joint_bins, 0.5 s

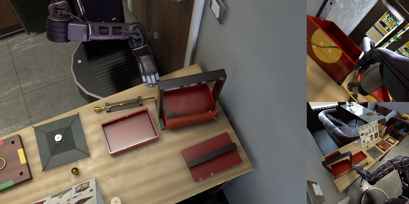R joints 131 11 -111 106 69 -71 102, 520 66 110, 32 2 -95, 95 0 32, 30, tips 13 18 104, 18 60 105, 3 60 105, -10 60 102, -23 62 92. Torso joints 411. Base. Camera 1064 -157 1301, -36 14 -92, 38 92 0

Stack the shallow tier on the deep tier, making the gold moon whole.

121 186 110 164 93 139 117 95 128 128 128 128 128 128 128 128 128 128 128 128 128 128 128 129 128 128 128
